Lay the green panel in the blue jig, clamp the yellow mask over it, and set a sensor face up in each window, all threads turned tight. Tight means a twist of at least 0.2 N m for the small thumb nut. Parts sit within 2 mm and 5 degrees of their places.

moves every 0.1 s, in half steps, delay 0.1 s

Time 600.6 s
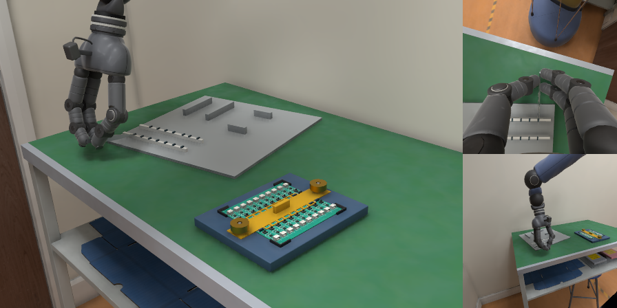C525 R434592477478594475420497560000t500489676i515509678m485510678e478452407

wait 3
R498496501
R497492499
R497486499
R497466499
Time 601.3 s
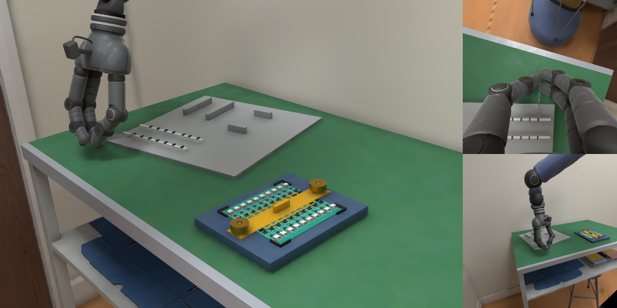C525 R434591477478594475420497560000t500490676i515509678m485510678e478452406

R502446496e497462490
R520434479497502502500
R540438458495504503500
R561460439494506506500
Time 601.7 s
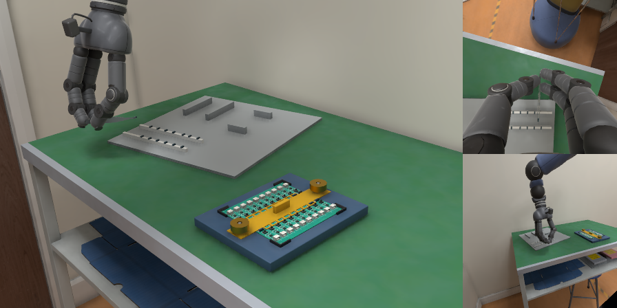C525 R437580474478594474421498561000t500490676i515509678m485510678e479445403

R571484428494506506500e529488434
R576496423492508507500e526494438
R576498423491506505500e522494443
R574498424491506505500e521498444
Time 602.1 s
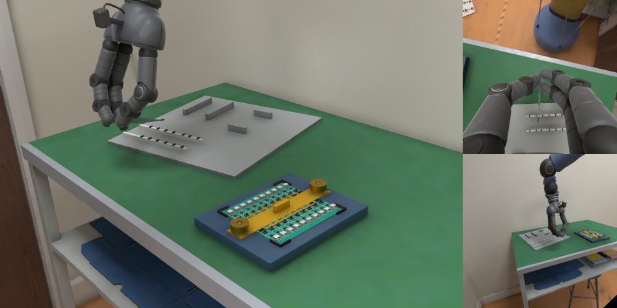C525 R453577459472592472424497565000t500490676i515509678m485510678e485441389

R574498424493506504500e519498445
R576498423493508504500e516498449
R576498421493508504500e514498452
R576498423492506507500e512502458
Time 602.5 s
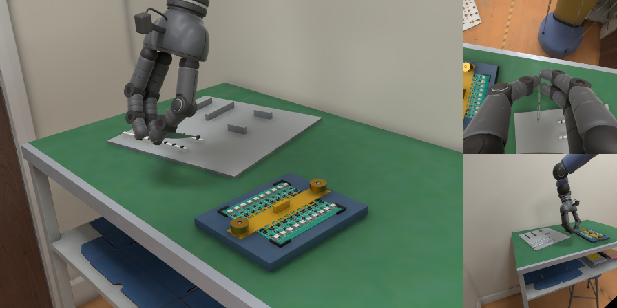C525 R469577442467589469427497569000t500490676i515509678m485510678e489440376

R576498423494506506500e510500462
R574498424493506504500
R576496423493506504500
R576498423494506506500
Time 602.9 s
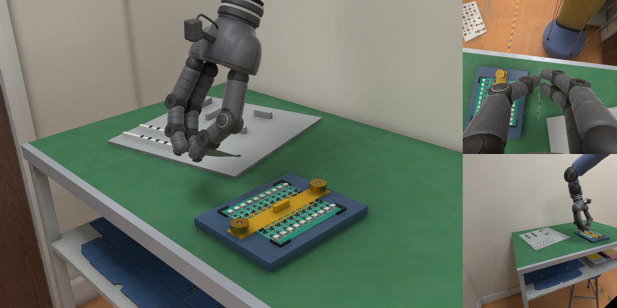C525 R485577426462586467431497572000t500490676i515509678m485510678e491439365

R574498424494506506500e505508485
R570502429493506504500e503510498
R564508435493506504500e503514505
R543520454
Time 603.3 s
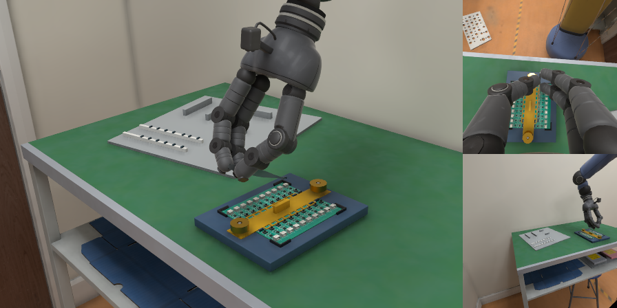C525 R501578410456583466435496576000t500490676i515509678m485510678e492439360

R523530475
R507522492497500499500
hold
hold
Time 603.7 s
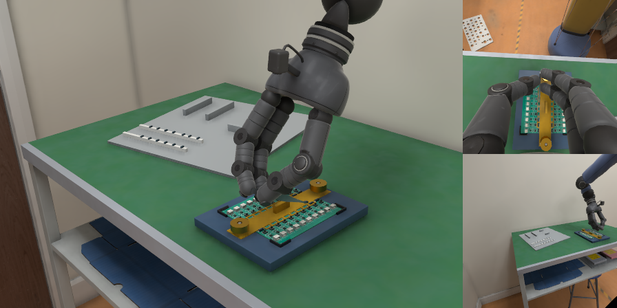C525 R506583405454582465436497577000t500490676i515509678m485510678e493443360

hold
hold
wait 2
R497500502
R495504503
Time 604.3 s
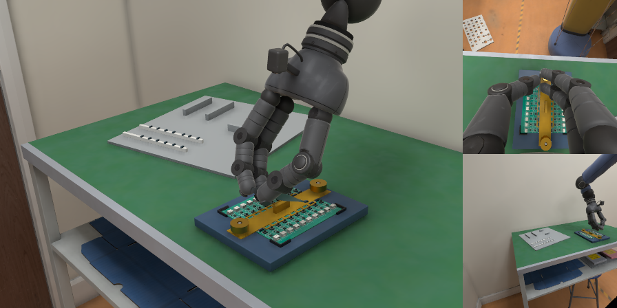C525 R506583405455582465436497577000t500490676i515509678m485510678e493443360

R496506500
R496504500
hold
R498498501
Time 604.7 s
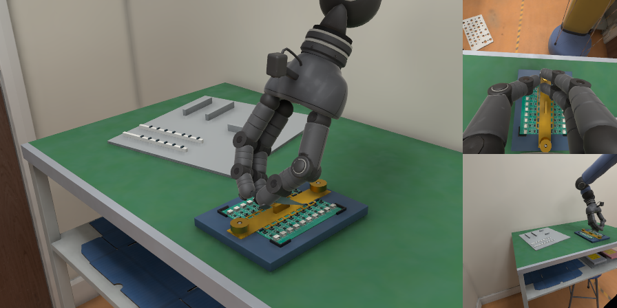C525 R505584405455582465436497577000t500490676i515509678m485510678e494444361

hold
R499498503
hold
hold
hold
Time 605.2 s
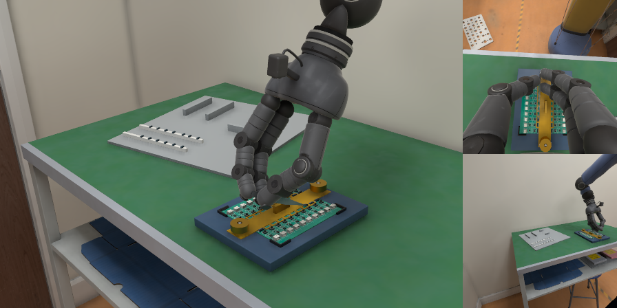C525 R506584406455582465436497577000t500490676i515509678m485510678e494445361

hold
hold
hold
hold
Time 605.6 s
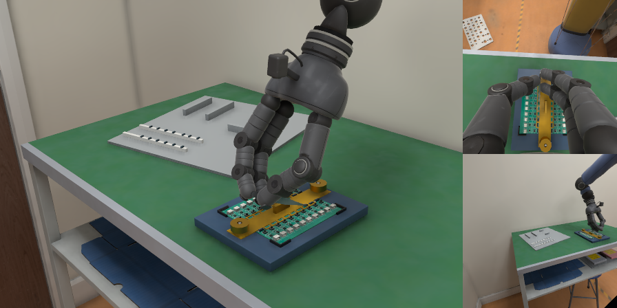C525 R506584406455582465436497577000t500490676i515509678m485510678e494445361

hold
Rt500511495i500490496m500491496
Rt500509496i500492497m500493497
Rt500507497i500493497m500494498
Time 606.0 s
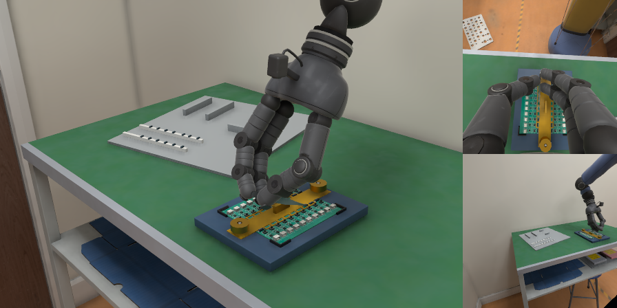C525 R506584406455582465436497577000t500490676i515509678m485510678e494445361

Rt500506498i500494498m500495498
Rt500505498
Ri500495498m500496498
Rt500505498
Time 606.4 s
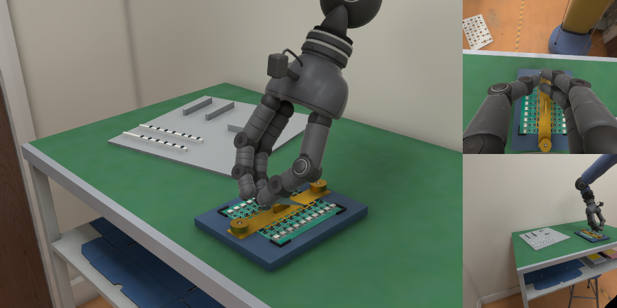C525 R506584406455582465436497577000t500489676i515509678m485510678e494445361

Rm500496499
Rt500504498i500496498
hold
hold
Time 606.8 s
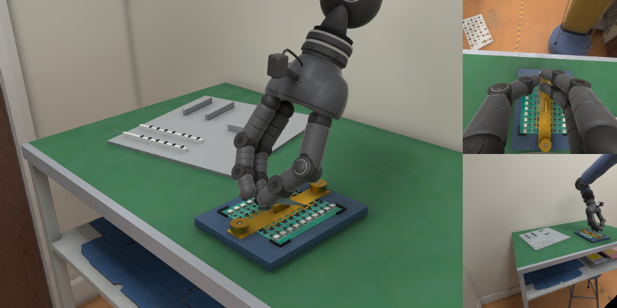C525 R506584406455582465436497577000t500489676i515509678m485510678e494445361

R498494501m500497499
R495488503t500504499i500497499
R485476514
R473468530502498499500
R454474552502496496500t500503499
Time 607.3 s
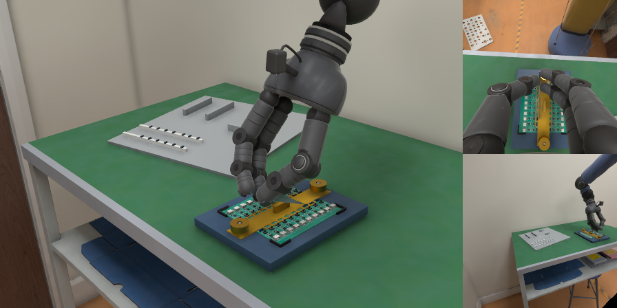C525 R505583407455582465436497577000t500488677i515509678m485510678e493443361

R438486569504494495500e493494527
R429494581504494495500e492500537
R428496584506494494500e492504542
R427498582506494494500
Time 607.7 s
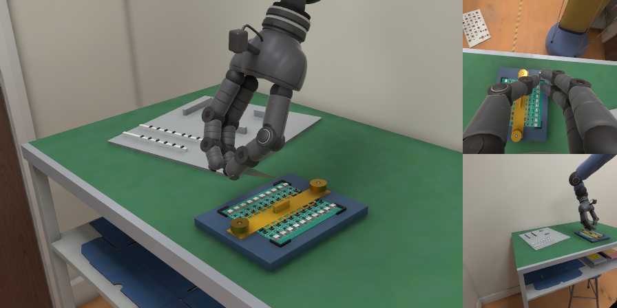C525 R494579420459584466433497574000t500488677i515509678m485510678e492441365

R427496582506494494500i500497499
R428496584506494494500
R427496585506494494500e486508555
R428498584506494494500e483508558
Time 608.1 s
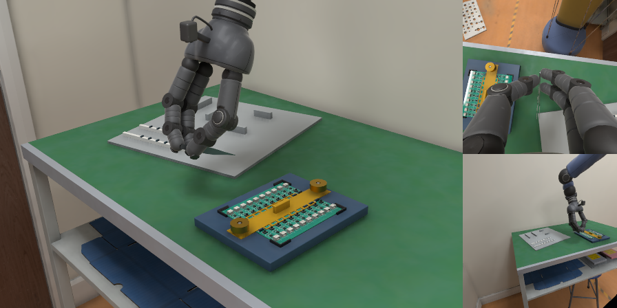C525 R479579437464587467429498570000t500488677i515510678m485510678e490442374

R427498582507494496500e481508559
R427498582507494496500
R427498582506494494500
R428498584506494494500
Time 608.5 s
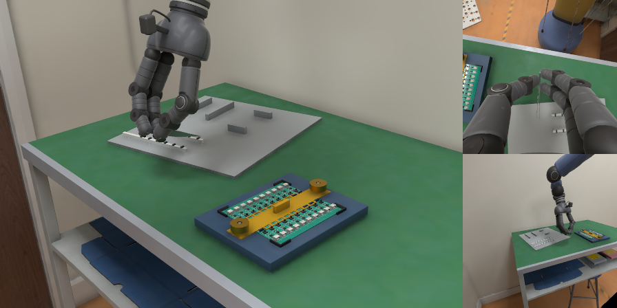C525 R465579455469590469426498567000t500488677i515510678m485510678e486442387

R428496584507494496500e471508566
R428496584507494496500
R429500581506494494500
R437518571506494494500
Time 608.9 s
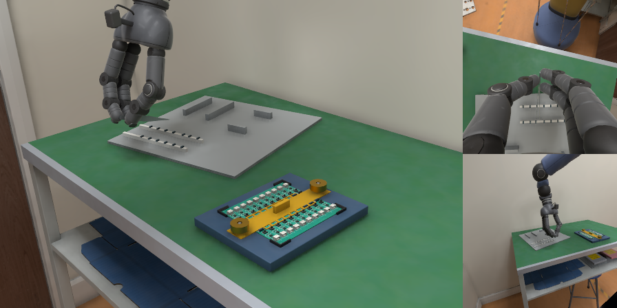C525 R450579472474592471423498563000t500488677i515510678m485510678e480444401

R450536557507494496500
R471546533e486536536
R486544513e495530519
R497528502
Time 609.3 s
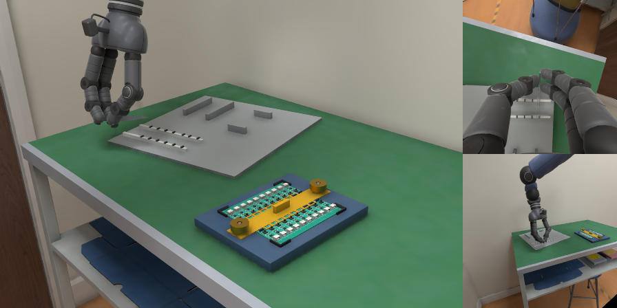C525 R440586485477594473420498560000t500488677i515510678m485510678e474449412

R497508499502500499500
R498496501
hold
hold
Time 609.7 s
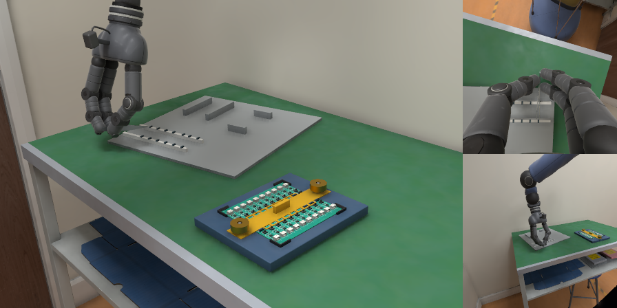C525 R440589485478594474420498560000t500488677i515510678m485510678e474451413

hold
hold
R499500503
R500500507
R500500507
